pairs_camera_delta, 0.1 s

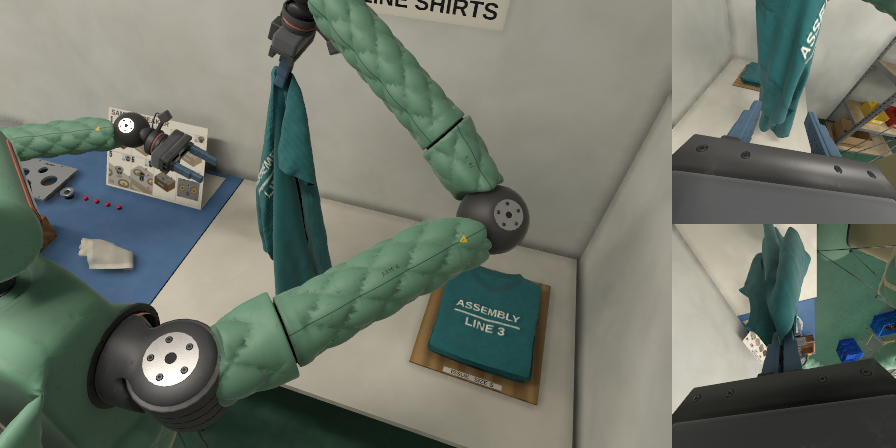R -107 -287 983, -32 58 75, -34 67 -66, 3. L -329 -138 1249, 88 47 2, -35 67 -65, 61. Base. Camera 2059, 0 -70 -72

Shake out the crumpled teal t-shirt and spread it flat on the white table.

R: position x=+0 y=+0 z=+0 rotation rx=+0.7 ry=-3.3 rz=-5.2 grip=-3 | L: position x=+2 y=+2 z=+1 rotation rx=-0.2 ry=+0.5 rz=-0.5 | base forward=+0 left=+0 turn_left=+0.0
